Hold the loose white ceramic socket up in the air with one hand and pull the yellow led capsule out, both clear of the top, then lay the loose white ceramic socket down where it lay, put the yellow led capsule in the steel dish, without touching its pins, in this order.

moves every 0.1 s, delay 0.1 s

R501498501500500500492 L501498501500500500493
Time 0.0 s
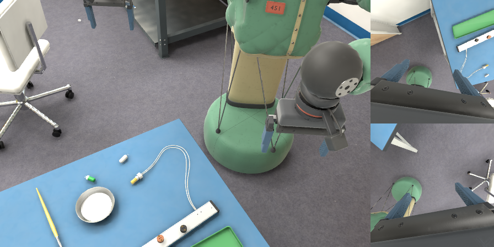C550 R444639462500600500400500508110e433559587 L557635343500600500400500508110e672599394

R502500495501501500500 L497501502499501500500
R502503486502503499484 L490504504499502501485
R502507474504506498500 L481510506498505501500
R502510462505509497500 L472515507497507502500
R504513454506511496500e468515433 L465518509496508502493
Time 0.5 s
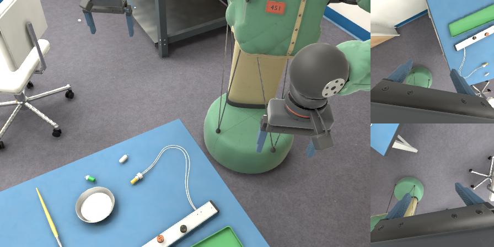C550 R444641455502600504401502514100e429559578 L551638345499600498401500513095e669600393

R505513452506511496492e458540434 L463519510496509502500
R505511456506511496484e454560439 L464518511496509502492
R503510463505510497500e461559446 L468515511496508502500
R503508469504508497500e478535455 L474511509496506502500
R505505472503507498500e489519457 L479509508497505502500
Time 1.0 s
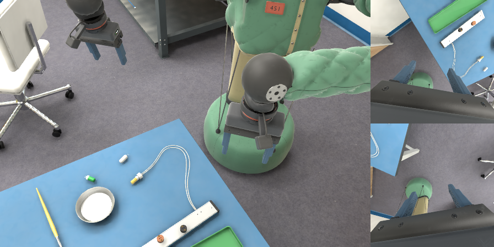C550 R445648433510599514405505531078e411577549 L534648349496600492403498526080e657604392

R505505472503507498492e497503458 L479511507497505502493
R503506471503507498500e503491458 L478512507497506502500
R502507470504507497500e508483456 L475512508497506501500
R503508469504507497492e511481453 L474512507497506501492
R503509464504508497500e516475447 L471514508497507502500
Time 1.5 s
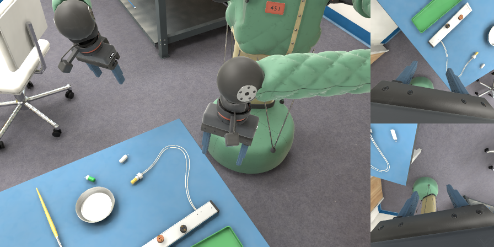C550 R446652416517597520411506545062e410577530 L520655352492599487407498537065e649607391

R504509460504509497500e518478441 L469515509497508503500
R505510455505511497492e523479434 L465517511496508502493
R505512453506512496500e524487431 L462519511495509502500
R505512448506512496492e524495427 L458520512495510502492
R505513447507512496500e522506427 L458521511495510503500
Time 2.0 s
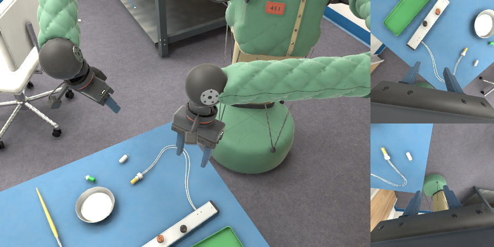C550 R448658397526593525420506559054e420566503 L504663356488598483413497549058e635612392

R505513447506513496492e522513429 L458521512495510503493
R505513445506513495500e524519429 L457521513495510503500
R505512446506513495494 L457520513495510503495
R505512447507512496500 L459519512495510503500
R505511453506511497500 L465517511496508502500
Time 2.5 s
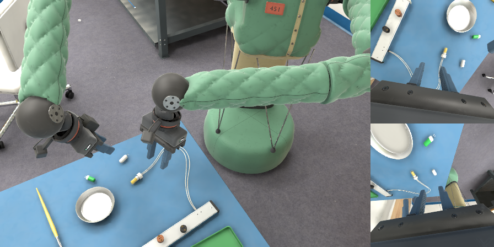C550 R450666365541586530437503577032e431570471 L479676362479595478424499565038e618618395

R505507464504509497500e514534456 L475512508497506502500
R503503478502506498500e505532471 L484506506498504502500
R501499492
L500498502
R502497501 L502498501
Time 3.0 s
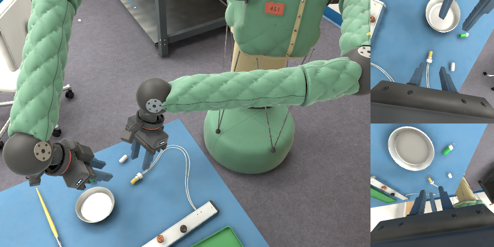C550 R451670352547583531445500584032e436581456 L469681365476594476429500571038e609622397

hold
hold
R500498501
R500496502 L501497502
hold
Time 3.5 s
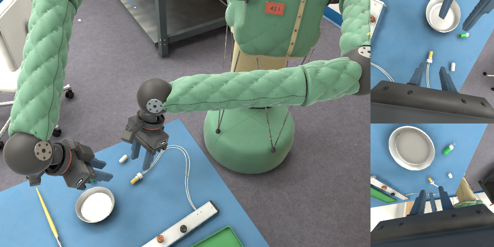C550 R451670352547583531446500584032e436581456 L469682365475594476429499571038e609623397

hold
L502498501
hold
hold
L502503499
L502508497499501499500
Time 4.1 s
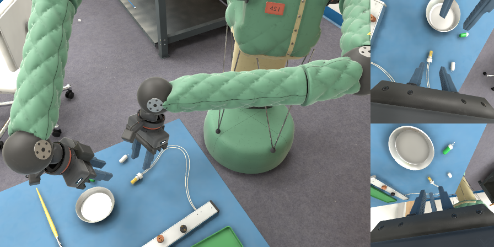C550 R451670352547583531446500584032e436580456 L469681365475594476429499571038e609622397

L502515495
L502519495
L501519495
L499515496
L498509497
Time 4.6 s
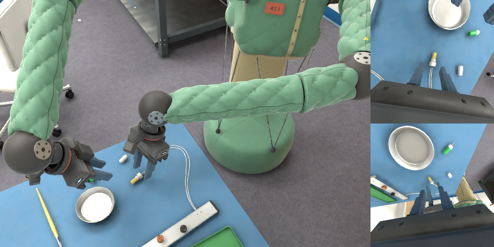C550 R451670352547583531446500584032e436580456 L470690362476594476430500572038e608627397

L499506499
hold
hold
L501498501500500500471
hold
hold
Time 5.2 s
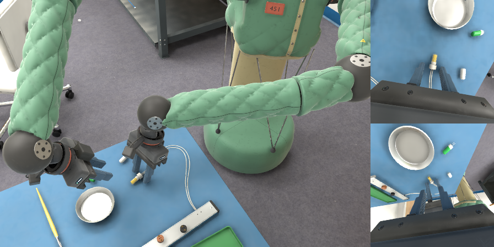C550 R451670352547583530446500584032e436580456 L469693362476594476430501571038e607629397

hold
hold
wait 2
L501494501
L501489501500501500500
L501480501500503500500
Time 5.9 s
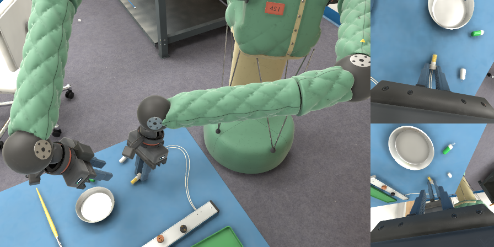C550 R451670352547583531446500584032e436580456 L469693362476594476430501571016e607628397

L502471501500506501500
L502464500500509501500
L502461500500512500500
L501468500500511500500
L501476501500508500500
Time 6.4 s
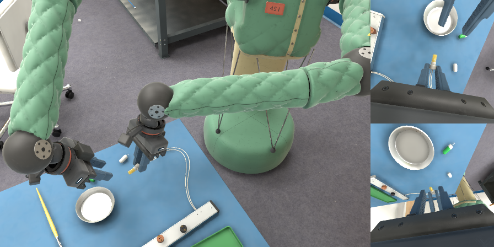C550 R451670352547583530446500584032e436580456 L469679361473594479439500580016e609622397

L501488501500504500500
hold
hold
hold
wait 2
L502497501
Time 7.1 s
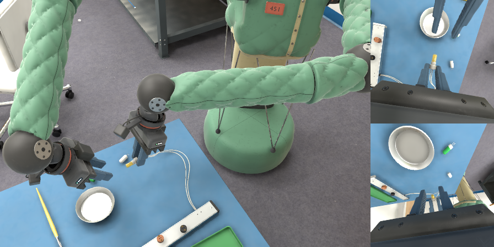C550 R451670352547583531445500584032e436580456 L469673361472594481446500584016e610620397

hold
hold
hold
R507499504e498514493
R514500506e492519498
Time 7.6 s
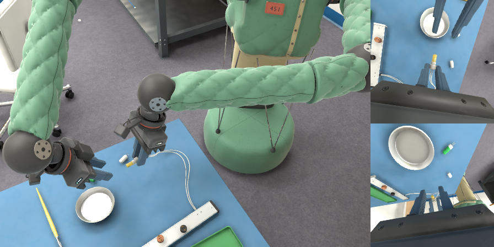C550 R451670352547583531446500584032e436580456 L469673361472594481446500584016e610620397

R521501510e488522502
R525501512e490517503
R525501513
R522501511
R515501508
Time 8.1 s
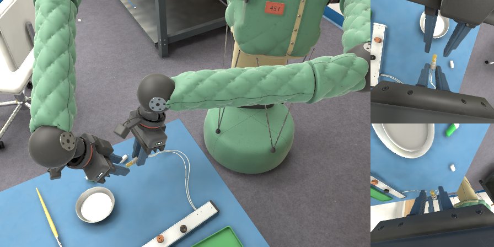C550 R462671357547583530445500584032e430584461 L469673361472594481446500584016e610620397

R509500506
hold
hold
hold
R501498501500500500476
hold
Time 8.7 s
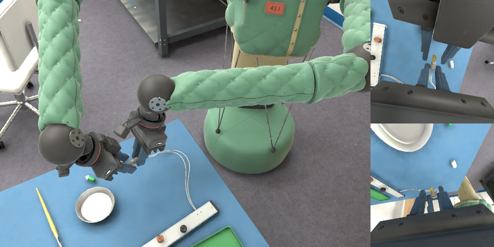C550 R464672358547583530446500584032e429584462 L469673361472594481446500584016e610620397

hold
hold
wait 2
R501498501500500500495
R499498500
R496499498
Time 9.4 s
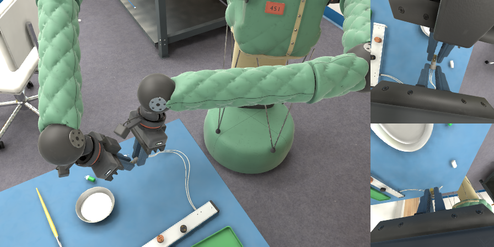C550 R464672358547583531445500584011e429584462 L469673361472594481446500584016e610620397

R494499496
R491499495
R488499493
R488499493
R489499494
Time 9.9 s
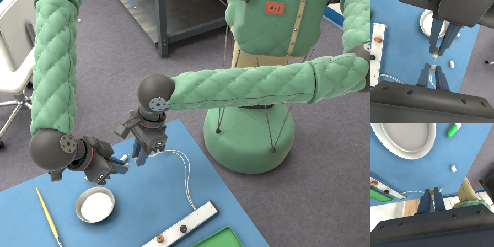C550 R460673355547583531445500584011e430585461 L469673361472594481446500584016e610620397

R493498496
hold
hold
hold
R501498501
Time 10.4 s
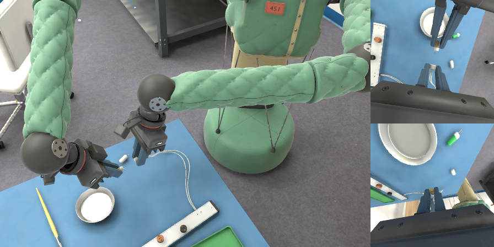C550 R457673354547583531446500584011e431586459 L469673361472594481446500584016e610620397

hold
R502498501
hold
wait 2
R498499499499500501500 L501504501500498500500
R494501495 L501512501500496500500
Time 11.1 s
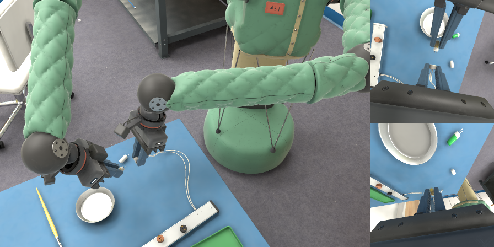C550 R458673353547583531445500584011e431586459 L469673361472594481445500584016e610620397

R489503490499500502500 L500523502500492500500
R485505485 L500530502499489501500
R481506481499501503500 L500532502499489501500
R478507479498501503500 L501528501500491500500
R479506480498500503500 L501520502500495500500
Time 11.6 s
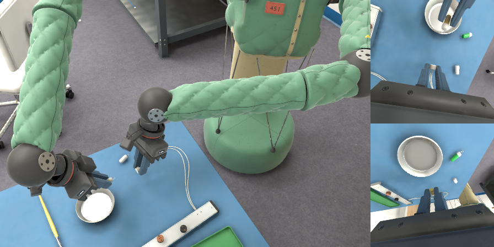C550 R450676346545585529446500584011e434589453 L469687362474594477433500574016e608625397

R482505483498500503500 L501513502500498500500
R488503489 L502507501500499500500
R493502493 L501504501500499500522
R497500497499500501500
hold
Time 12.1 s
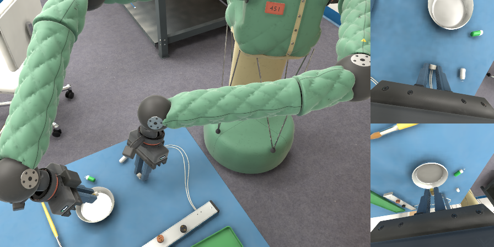C550 R442679339542586527446500584011e438594446 L469693362476594476430500572020e607628397

hold
hold
hold
R500504501 L503493503
R500511501e512512483 L505486505
R500519502e516511478 L507473507
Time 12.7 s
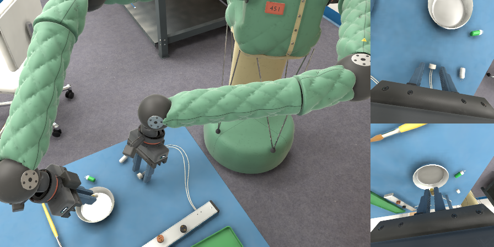C550 R442680338542587527446500584011e438594446 L469691362476594476430500572038e608628397

R501522502500499500500e521509475 L510463509
R501519502e521509475 L513453511
R501513501500500500500e518511478 L513453513
R500507501e513513482 L511459511
R500504502500500500517e510515485 L507472508
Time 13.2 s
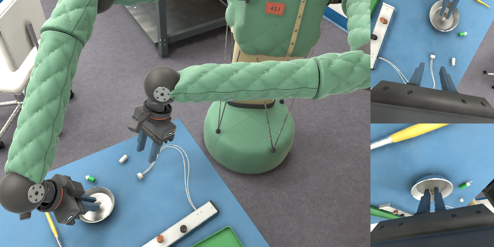C550 R442690338542587527446500584011e444593440 L474672367475594476430500572038e614617396

L504485505
R501499501
L501497501
R501497502 L501498501500501500540
R501492502 L501498501500501500540
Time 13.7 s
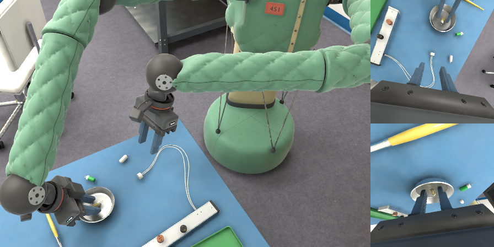C550 R442692338542586527445500584028e446593439 L476667368476594476430500572038e615613396

R501484501e500512495 L501498501500500500540
R501471501e495511500 L501498501500499500540
R501460502e491511504 L501498502500500500528
R501452502e489512506
R501450501500500500540e491513504
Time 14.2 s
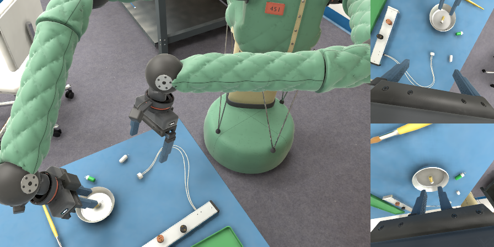C550 R442679339542587527445500584028e442591443 L475667368476594476431500572110e615613396

R501457501500500500540e497510499
R501470501500500500540
R501484501500500500540 L502498500
R502492501500500500540
R502497502500500500539 L501498501
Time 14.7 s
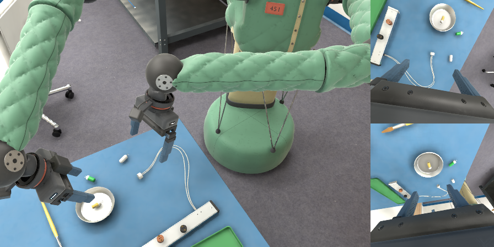C550 R441664338542587527445500584071e438590448 L476667368476594476431500572110e616613396

R501498502
hold
hold
hold
hold
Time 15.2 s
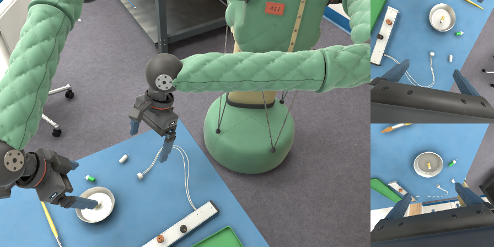C550 R441664339542587527445500584110e438590449 L476667368476594476431500572110e615613396

hold
hold
hold
hold
hold
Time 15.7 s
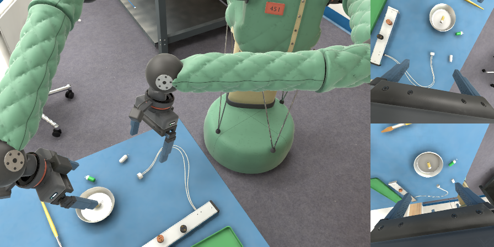C550 R442664339542587527445500584110e438590449 L476667368476594476431500572110e615613396

done
